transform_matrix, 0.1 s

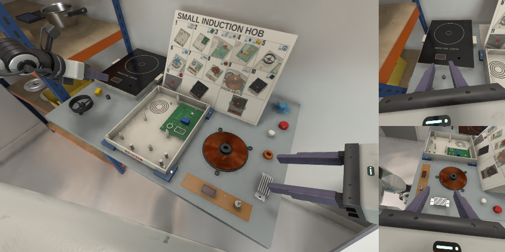R 348 -145 110, 20 69 -69, 96 -28 0, 72. L 567 480 110, 72 1 -69, 1 -100 0, 42. Base. Head 15 52. Camera 142 19 491, 59 16 -79, 26 -97 0
right matrix: 0.196 0.960 0.198 0.348 0.665 -0.279 0.693 -0.145 0.721 -0.004 -0.693 0.110; gripper: 0.072
left matrix: 0.695 0.010 0.719 0.567 0.005 -1.000 0.009 0.480 0.719 -0.002 -0.695 0.110; gripper: 0.042
base: 0.000 0.000 0.000
head: 0.261 0.911

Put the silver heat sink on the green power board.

right matrix: 0.196 0.960 0.198 0.349 0.665 -0.279 0.693 -0.145 0.721 -0.004 -0.693 0.103
head: 0.263 0.909
